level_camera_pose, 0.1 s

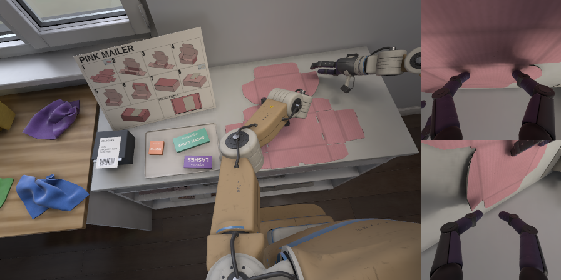R 344 718 586, -56 66 51, -79 -61 -7, 30, tips 0 -24 146, 0 23 147. L 195 782 511, -6 77 63, -99 1 -10, 79, tips 0 48 146, 0 -48 147. Base. Camera 1559, -8 91 40, 100 8 0
R586680397444566551421439493030t500500500i500500500 L549695378494577563401501490079t500500500i500500500 B500500500

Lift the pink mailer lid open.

R591684397442564550424436493030 L549698377494578562400500490088i500492500
